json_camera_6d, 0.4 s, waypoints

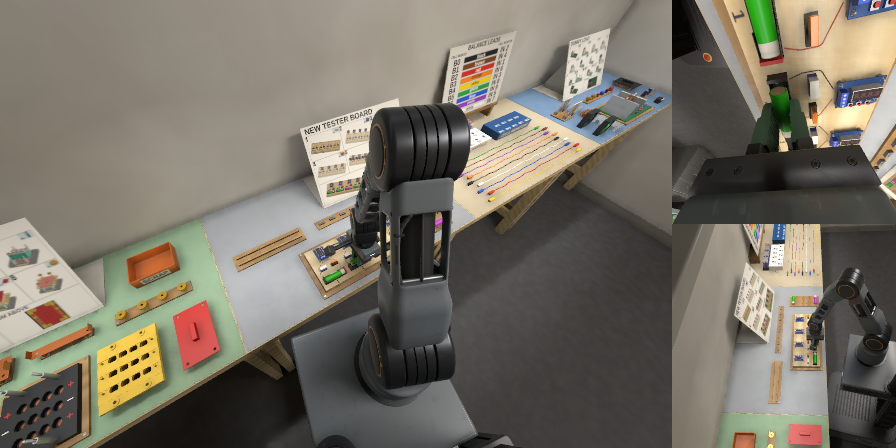R 76 103 785, 0 60 80, -51 -68 52, 17. Base. Head -19 53. Camera 746, 0 -61 -80
{"arm": {"position": [0.076, 0.103, 0.785], "rotation": [-0.858, 0.410, -0.309, -0.514, -0.684, 0.518], "gripper": 0.017}, "base": [0.000, 0.000, 0.000], "head": [-0.329, 0.921]}

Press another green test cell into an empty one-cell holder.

{"arm": {"position": [0.076, 0.110, 0.795], "rotation": [-0.861, 0.402, -0.311, -0.509, -0.682, 0.526], "gripper": 0.000}, "base": [0.000, 0.000, 0.000], "head": [-0.329, 0.921]}
